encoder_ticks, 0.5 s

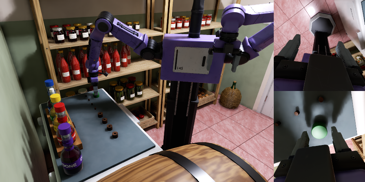R joints 153 46 -85 112 60 -36 -60, 45 -627 907, 0 0 -100, -90 -45 0, 60. L joints 155 39 65 122 -6 -103 101, 321 103 1239, 0 0 -100, 0 -100 0, 94. Torso joints 822. Base. Camera 1124 -124 1522, -87 -16 -47, -18 98 0
3789,2576,1084,3318,2732,1644,1364,60,3815,2494,2785,3435,1974,876,3197,94,822,0,0,2048

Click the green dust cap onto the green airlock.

3792,2618,1100,3299,2732,1677,1344,50,3815,2494,2785,3434,1974,876,3197,94,822,0,0,2048
